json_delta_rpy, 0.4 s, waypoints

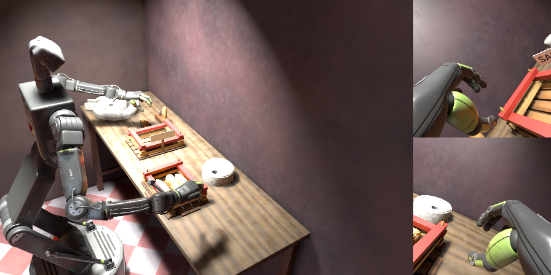R 429 -536 182, 52 30 -80, 84 0 54, 46, tips 15 16 125, 24 77 125, 6 77 126, -10 40 66, -22 39 59. L 581 257 191, 58 -35 -73, -52 53 -67, 52, tips 15 -13 124, 24 -80 125, 6 -80 125, -10 -40 66, -22 -39 60. Base. Camera -174 -1480 1175, 48 69 -53, 84 -55 5

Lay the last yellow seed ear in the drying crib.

{"right": {"position": {"x": 0.8, "y": -26.1, "z": 5.5}, "rotation": {"roll": 2.2, "pitch": -3.8, "yaw": 0.7}, "thumb": {"thumb_x": 0.1, "thumb_y": -0.5, "thumb_z": -0.1}, "ring": {"ring_x": -0.1, "ring_y": -0.3, "ring_z": -0.2}, "little": {"little_x": 0.5, "little_y": 0.1, "little_z": -0.6}}, "left": {"position": {"x": 0.3, "y": -0.1, "z": -0.4}, "thumb": {"thumb_x": -0.1, "thumb_y": -0.2, "thumb_z": 0.0}, "middle": {"middle_x": 0.0, "middle_y": 0.2, "middle_z": 0.0}, "ring": {"ring_x": 0.0, "ring_y": 0.0, "ring_z": 0.1}, "little": {"little_x": 0.2, "little_y": -0.1, "little_z": 0.0}}, "base": {"forward": 0.1, "left": -0.2, "turn_left": 0.0}}
